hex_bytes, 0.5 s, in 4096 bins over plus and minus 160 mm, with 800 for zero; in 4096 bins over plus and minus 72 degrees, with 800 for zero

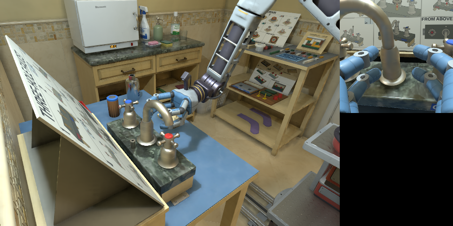R -30 327 519, -74 9 -67, -67 0 74, 46, tips 18 -31 146, 18 31 146, -18 31 146, -18 -31 147. Base. Camera 467, 1 52 85, 100 -3 0

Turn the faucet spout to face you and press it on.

9C390A7A87F448C811A1D800800800800800800800800800800800800800800800
